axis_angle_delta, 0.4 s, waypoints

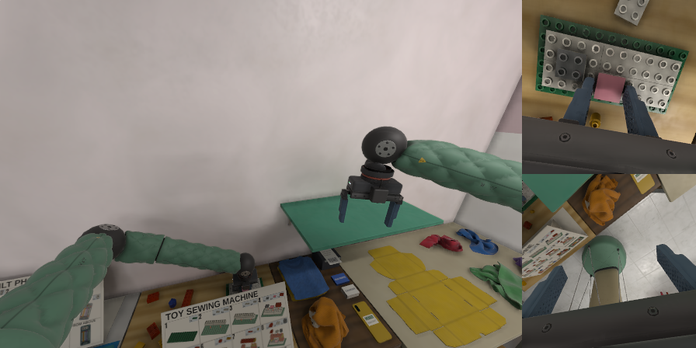R 610 -200 581, 0 0 -100, 0 -100 0, 110. L 737 197 44, 19 8 -98, 36 -93 0, 36. Base. Camera 157 15 873, 92 16 -36, 17 -99 0

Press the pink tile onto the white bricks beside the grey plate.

right position: 0.0 0.0 0.0
left position: 0.0 0.0 0.2; rotation: -0.22 0.96 0.16 0.1; gripper: 4.6
